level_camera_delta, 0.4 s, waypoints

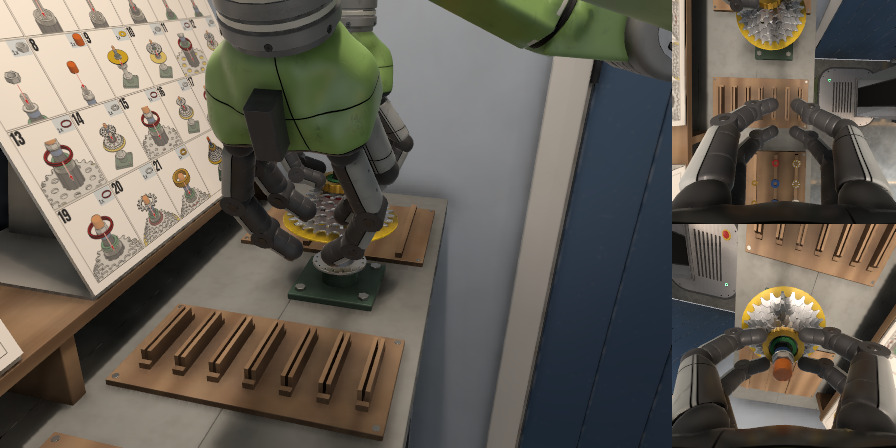R 8 187 520, 1 100 0, -100 1 0, 30, tips 19 -24 130, 18 22 130, -18 23 131, -18 -24 131. L -10 155 344, 11 91 41, 97 0 -25, 13, tips 19 15 147, 18 -14 147, -18 -14 147, -18 15 147. Base. Camera 300, 1 41 91, 100 -2 0

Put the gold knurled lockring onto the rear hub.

R500500499500500501511t500495500i500506500m500506500r500495500 L500500500500500500501t500500500i500500500m500500500r500500500 B500500500
